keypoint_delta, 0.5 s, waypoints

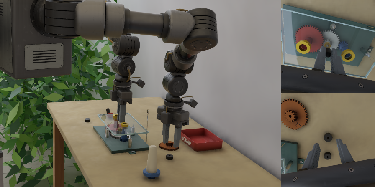R 134 562 1443, 0 100 -1, 70 0 -72, 40. L -49 541 1613, 0 100 0, 34 0 -94, 13. Base. Camera 627, 1 26 97, 100 -5 0

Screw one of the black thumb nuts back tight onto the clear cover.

R500500500 L500514499496500512504500488 B500500500
